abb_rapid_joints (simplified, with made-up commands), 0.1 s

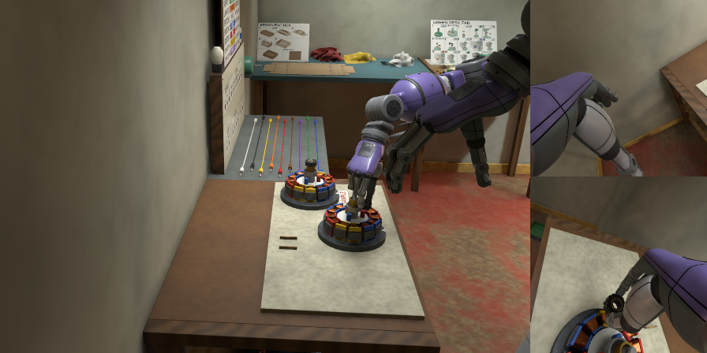R joints 44 70 -50 105 90 -49 -35, 404 -262 139, 0 0 -100, 55 83 0, 16, tips 15 26 124, 15 69 125, 7 44 63, -10 43 56. L joints 88 65 -50 124 71 -96 51, 420 242 414, 0 0 -100, -100 0 0, 96, tips 15 12 123, 21 -106 124, 4 -106 125, -13 -107 122. Torso joints 531. Base. Camera 645 870 684, 0 -92 -39, -100 0 1
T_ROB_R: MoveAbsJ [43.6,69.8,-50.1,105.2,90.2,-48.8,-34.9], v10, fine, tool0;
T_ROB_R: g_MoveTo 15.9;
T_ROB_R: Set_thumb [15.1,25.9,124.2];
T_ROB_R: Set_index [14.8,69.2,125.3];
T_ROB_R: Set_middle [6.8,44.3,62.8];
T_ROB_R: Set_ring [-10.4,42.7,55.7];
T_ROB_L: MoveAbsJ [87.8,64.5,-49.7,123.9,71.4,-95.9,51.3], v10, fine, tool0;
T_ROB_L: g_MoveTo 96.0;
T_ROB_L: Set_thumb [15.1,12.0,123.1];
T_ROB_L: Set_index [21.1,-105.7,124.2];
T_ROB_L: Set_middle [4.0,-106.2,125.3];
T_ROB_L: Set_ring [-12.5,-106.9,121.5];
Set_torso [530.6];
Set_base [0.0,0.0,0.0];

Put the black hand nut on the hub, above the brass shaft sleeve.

T_ROB_R: MoveAbsJ [45.2,71.6,-46.9,98.5,100.0,-54.7,-47.1], v300, fine, tool0;
T_ROB_R: g_MoveTo 0.5;
T_ROB_R: Set_thumb [16.1,36.4,122.3];
T_ROB_R: Set_index [16.3,58.2,123.0];
T_ROB_R: Set_middle [6.8,44.4,62.7];
T_ROB_R: Set_ring [-10.4,42.8,55.6];
Set_base [0.0,-0.1,0.0];
